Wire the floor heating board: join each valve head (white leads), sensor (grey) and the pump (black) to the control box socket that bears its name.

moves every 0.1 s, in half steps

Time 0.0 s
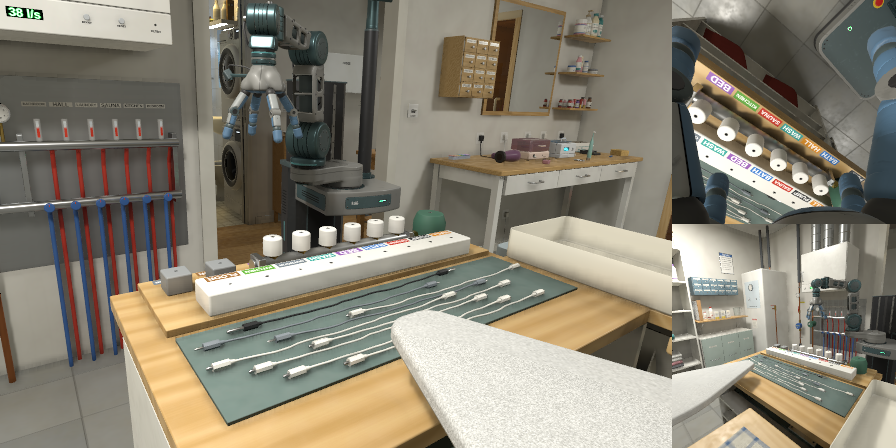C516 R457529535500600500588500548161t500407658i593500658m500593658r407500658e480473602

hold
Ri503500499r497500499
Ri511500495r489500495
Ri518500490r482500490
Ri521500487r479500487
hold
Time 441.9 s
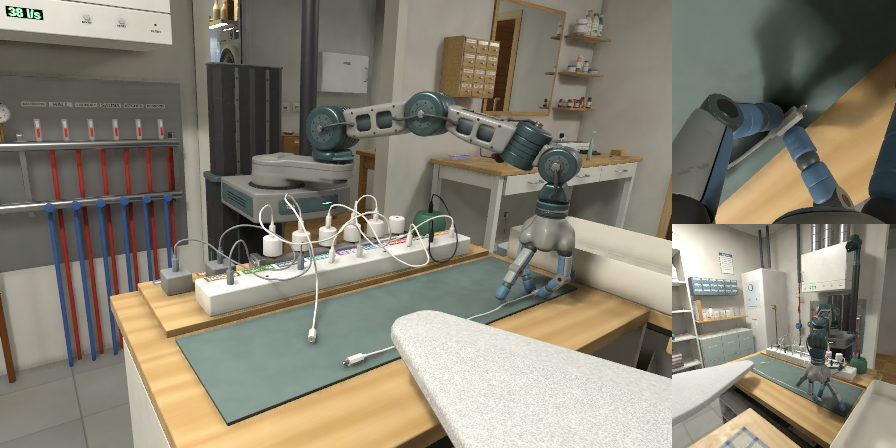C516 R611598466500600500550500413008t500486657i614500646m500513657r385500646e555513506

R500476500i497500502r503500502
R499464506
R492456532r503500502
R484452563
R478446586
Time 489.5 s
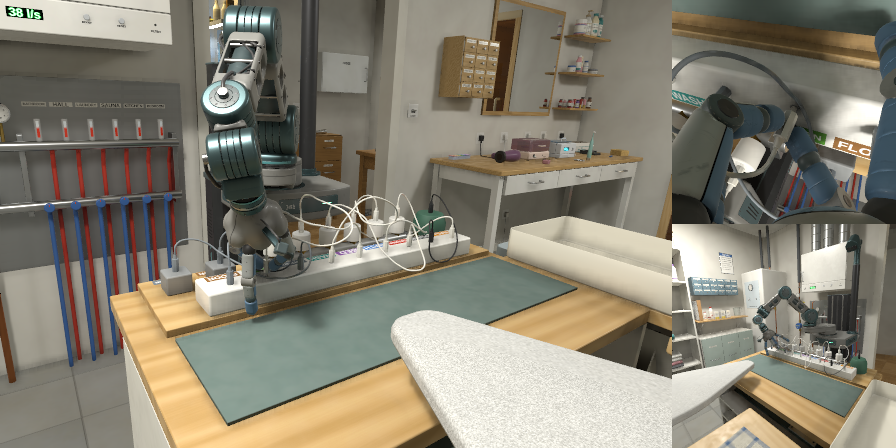C516 R471582448510585552402500519008t500487656i598500655m500514657r402500656e463480469

hold
hold
R502502499t500513493i503500499m500479488r497500499
R501504502t500520488m500468478r496500498
R501508502t500523485i501500500m500465474r499500499
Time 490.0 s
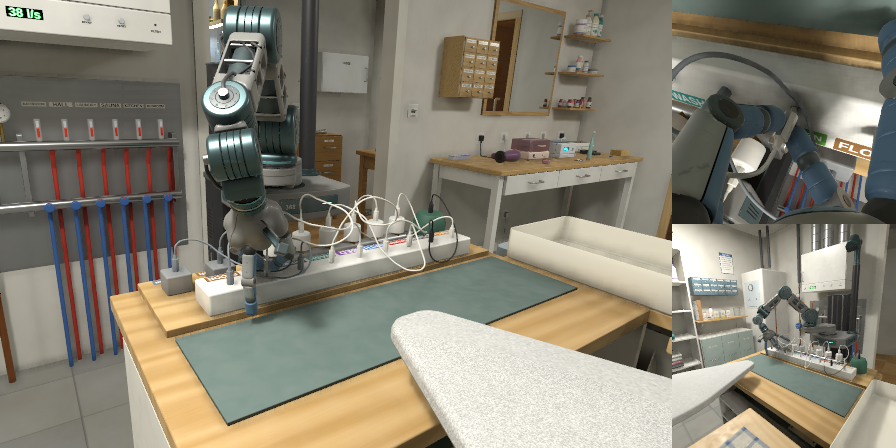C516 R471582448510585552402500519007t500488656i600500654m500514657r400500655e463480469

R501510502i499500501r501500500
R500512500i498500501r502500501
R500516500r502500501
R502516499
R502514499
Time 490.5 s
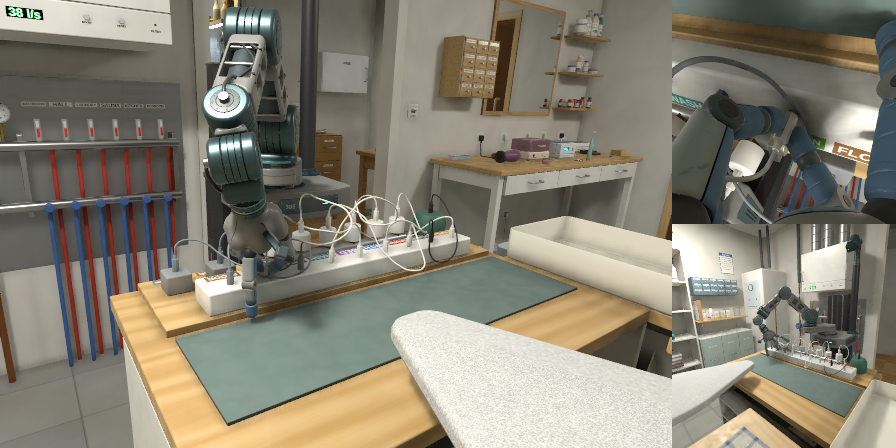C516 R471584448510585552402500519006t500489655i598500656m500514657r402500655e463481468

hold
R500504500
R500498500
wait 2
Rt500519488i502500499m500469477r498500499
Rt500508495i512500493m500483489r489500494
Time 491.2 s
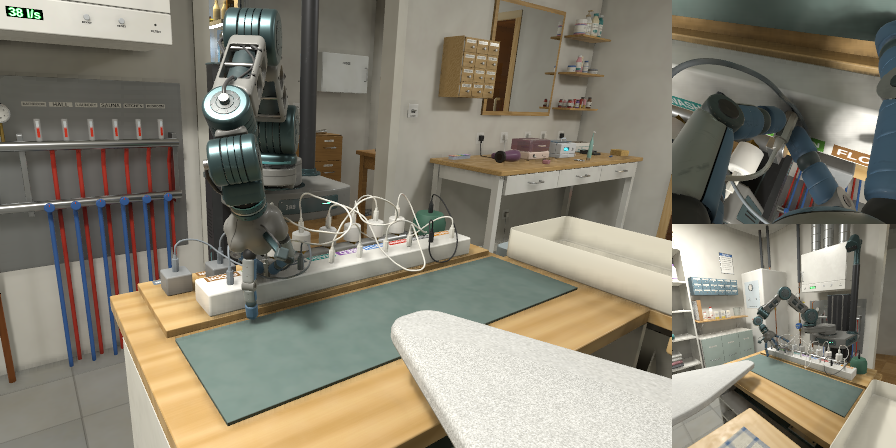C516 R471584448510585552402500519006t500489655i599500655m500514657r402500655e463481468

Rt500495500i519500488m500501498r483500490
Rt500490502i519500487m500507501r480500487
Rt500490502i514500490m500508501r483500488
Ri509500492m500508502
Rt500499501m500504501
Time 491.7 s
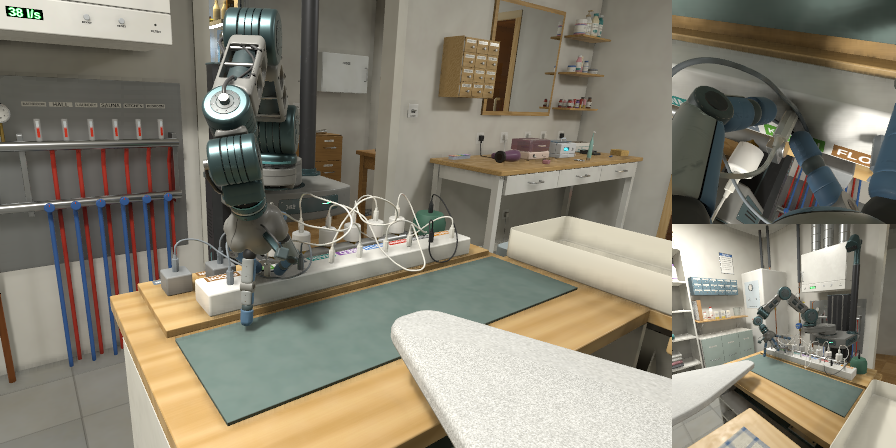C516 R471584448510585552402500519025t500478657i622500640m500521657r378500640e463481468

Rt500501500r498500498
R499480503
R501448509498502501500
R503420512496502501500m500499500
R505404511492500503500e501450559
